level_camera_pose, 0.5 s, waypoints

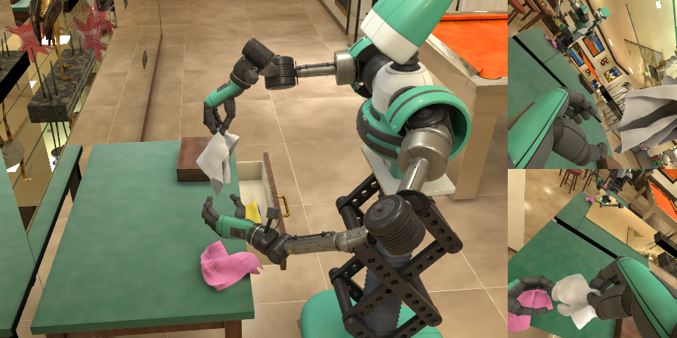R -82 630 1189, 6 100 -7, -100 6 -2, 0, tips 14 49 120, 18 60 126, 3 56 125, -12 51 121, -28 53 109. L -87 805 1134, -28 -11 95, 96 0 28, 47, tips 15 -16 125, 21 -78 126, 4 -78 125, -13 -78 122, -27 -80 109. Base. Camera 1806, 0 53 85, 100 0 0
R479657547506600493400506498000t500500500i500500500m500500500r500500500l500500500 L478701534472489595596500528047t500500500i500500500m500500500r500500500l500500500 B500500500

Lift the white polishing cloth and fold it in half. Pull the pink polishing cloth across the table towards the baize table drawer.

Rt505523487i502476490m502491496r500501500 L475700543463483591592500538042t500498500i500503500m500503500r500502500l500502500
